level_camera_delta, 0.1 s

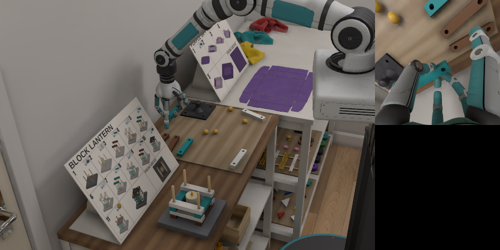R -119 988 1646, 0 100 0, -92 -1 40, 21, tips 0 -19 147, 94 -31 143, 11 15 147, -11 15 147, -95 -31 142. Base. Camera 1074, -3 54 84, 100 5 0

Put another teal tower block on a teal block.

R502452476500500499485t500506497i500500500m499495498r502495498l500500500 B500500500
